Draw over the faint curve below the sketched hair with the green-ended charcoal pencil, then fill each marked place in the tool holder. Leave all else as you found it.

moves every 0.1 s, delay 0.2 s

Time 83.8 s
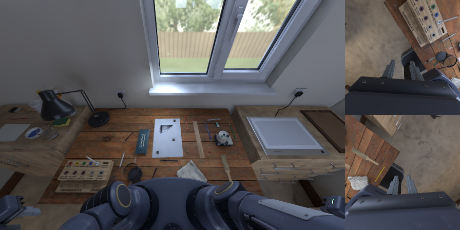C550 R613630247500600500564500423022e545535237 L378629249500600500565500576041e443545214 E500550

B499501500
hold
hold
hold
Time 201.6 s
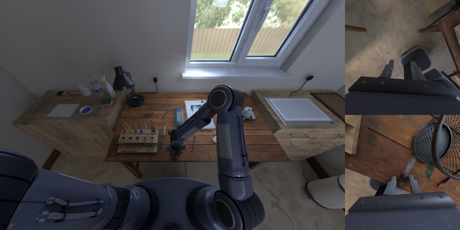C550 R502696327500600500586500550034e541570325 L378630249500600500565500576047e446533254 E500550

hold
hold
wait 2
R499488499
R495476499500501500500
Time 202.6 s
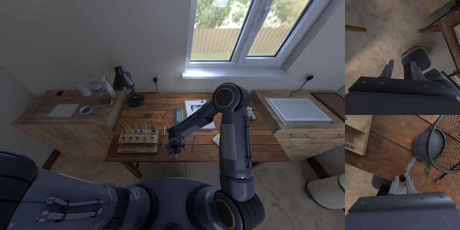C550 R498688328500600500588500548017e543566322 L378630249500600500565500576047e446533254 E500550

R447470505500511501500
R446472505500511500500e471503497
R447480505501511500500e467508499
R446489506501511500500
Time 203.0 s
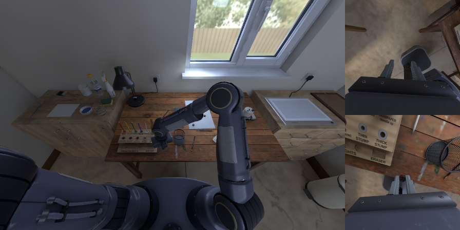C550 R478674330500600500594500535017e535563319 L378630249500600500565500576047e446533254 E500550

R444501505500511500500
R444510505500512501500
R443515506501512501500
R448516506501511501500
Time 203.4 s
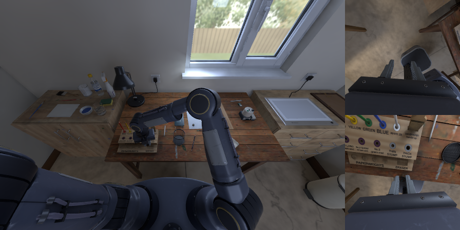C550 R454669333501600500598499519017e519569319 L378630249500600500565500576047e446533254 E500550

R462517507501508501500
R477516509501505501500
R488511507
R493506504500501501500
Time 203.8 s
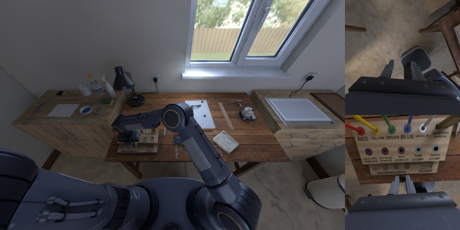C550 R433676336501600500600499503017e500582317 L378630249500600500565500576047e447533254 E500550

R497503502
hold
hold
R501499499
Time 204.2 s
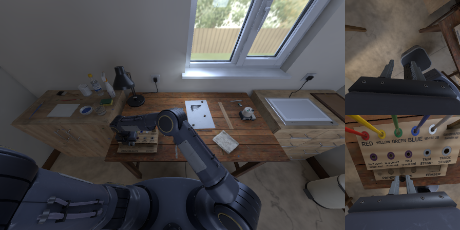C550 R428680338500600500600500500017e496588316 L378630249500600500565500576047e447533254 E500550

hold
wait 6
R500511500505501500500
R500523500509501500500e491506495
R501524499511500500500
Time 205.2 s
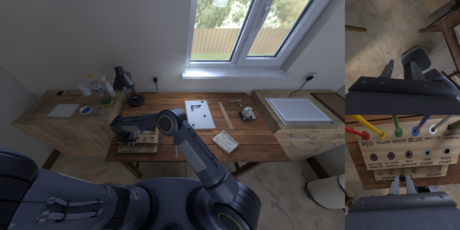C550 R428681338500600501600500500017e496588316 L378630249500600500565500576047e447533254 E500550

R501517500511500500500
R500511500511500500500
R500506500510500500500
R501503499507500500500
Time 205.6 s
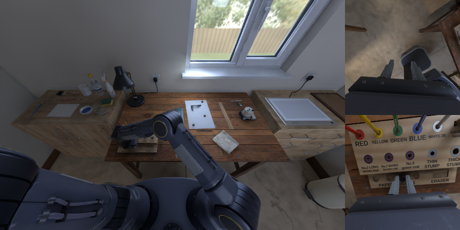C550 R428690338500599516600500500017e492588313 L378630249500600500565500576047e447533254 E500550

R501502499
R501501499
R501500498
R501500497499500500500
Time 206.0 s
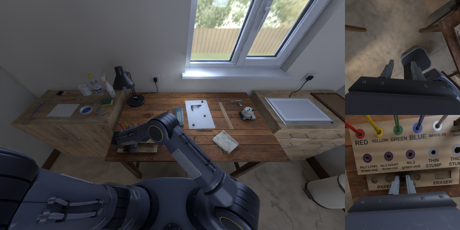C550 R428692338500597524600500500017e488587309 L378630249500600500565500576047e447533254 E500550

R501500497497500500500
R501500499492500501500
R501500500488500501500
R501501500486500500500
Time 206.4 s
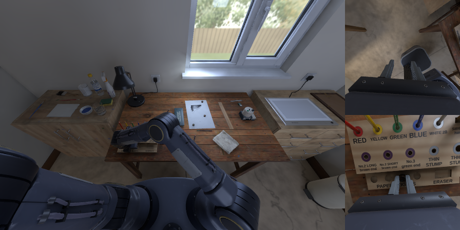C550 R428692338500598521600500500017e489588310 L378630249500600500565500576047e447533254 E500550

R501501500486500500500
R501500500491500500500
hold
hold
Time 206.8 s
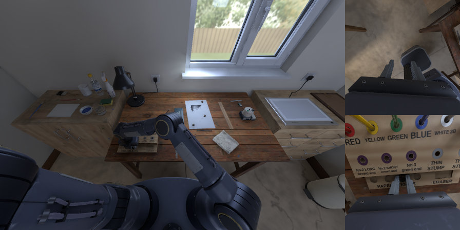C550 R428693338500600501600500499017e493594317 L378630249500600500565500576047e447533253 E500550

hold
hold
R501499499500500500510
R501499499500500500509
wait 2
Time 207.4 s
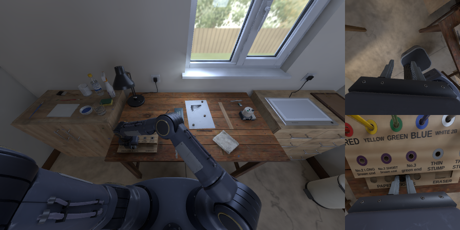C550 R428693338500600500600500500017e493595318 L378630249500600500565500576047e447533254 E500550

hold
hold
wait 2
R502485497
R505472495
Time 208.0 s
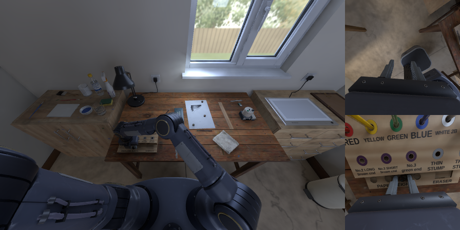C550 R428693338500600500600500500026e493595318 L378630249500600500565500576047e447533254 E500550

R517467497500501500500
R531473500500503500503
R545478507500504500500e538469510
R555484512500505500505e544472512
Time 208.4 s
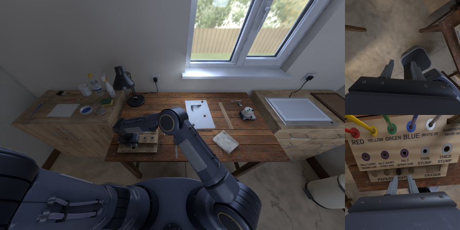C550 R431684337500600500600500499026e497587317 L378630249500600500565500576047e447533254 E500550

R558487514500505500500e545474509
R558486514500505500500e544476505
R558487514500505499500e545479503
R557487514499505499504e543481500
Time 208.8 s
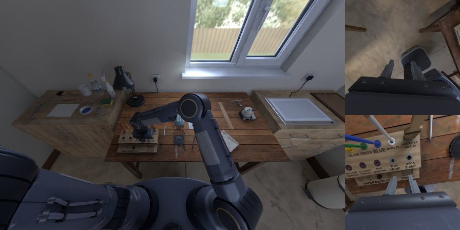C550 R456676342499600501600501491031e515574321 L378630249500600500565500576047e447533253 E500550

R558487514499505500500e544482497
R558487514500505500500e544484494
R559487514500505500500e543486492
R557487515500505499503e540488491
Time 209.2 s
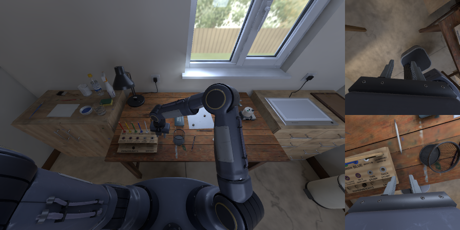C550 R481670348500600500599500484035e535565321 L378630249500600500565500576047e446533254 E500550

R555490518500506499500
R553494522500507500500
R547501529500508500500
R543507537500509500500
